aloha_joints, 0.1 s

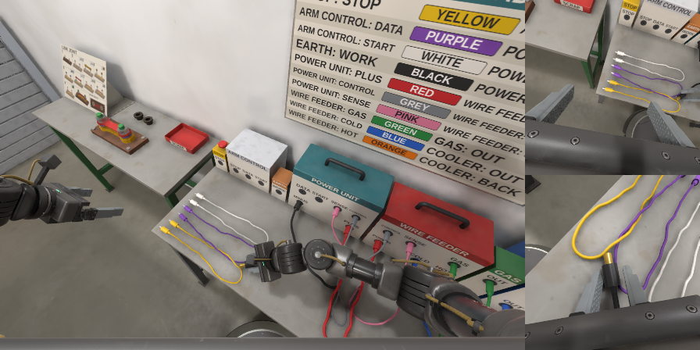R joints 24 18 -71 89 -30 -35 -4, 377 39 26, 19 57 -80, 90 22 37, 31. L joints 3 76 -4 127 -62 -16 92, 440 416 316, 51 -27 -82, -48 -88 0, 110. Torso joints 930. Base. Head 0 51. Camera 126 0 820, 62 0 -78, 0 -100 0
[0.052, 1.327, -0.071, 2.223, -1.081, -0.272, 1.601, 1.00, 0.421, 0.313, -1.240, 1.551, -0.516, -0.617, -0.063, 0.29, 0.930, 0.000, 0.000, 0.000, -0.001, 0.897]

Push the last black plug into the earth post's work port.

[0.053, 1.326, -0.071, 2.222, -1.081, -0.272, 1.601, 1.00, 0.417, 0.315, -1.242, 1.549, -0.507, -0.615, -0.070, 0.29, 0.930, 0.000, 0.000, 0.000, -0.001, 0.896]
